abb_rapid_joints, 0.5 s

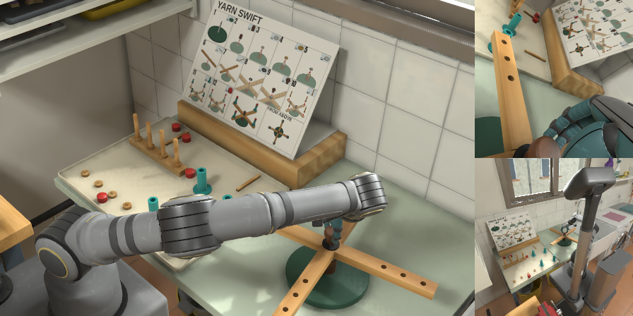R joints 75 58 60 69 -12 69 -80, 489 -247 137, 0 0 -100, 63 78 0, 27, tips 12 19 105, 18 58 105, 3 58 105. Torso joints 579. Base. Camera -265 -717 991, 57 56 -61, 70 -72 0
MoveAbsJ [74.9,57.7,60.5,69.3,-11.5,68.6,-80.4], vmax, fine, tool0;
g_MoveTo 26.7;
Set_thumb [12.5,18.8,104.5];
Set_index [18.4,58.4,105.1];
Set_middle [3.3,57.8,105.2];
Set_torso [578.8];
Set_base [0.0,0.0,0.0];

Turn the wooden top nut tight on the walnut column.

MoveAbsJ [69.9,26.3,40.4,103.1,-4.7,22.4,-21.7], vmax, fine, tool0;
g_MoveTo 11.7;
Set_thumb [13.5,31.5,101.7];
Set_index [17.4,51.3,103.4];
Set_middle [3.6,54.0,104.1];
Set_base [0.0,-0.1,0.0];
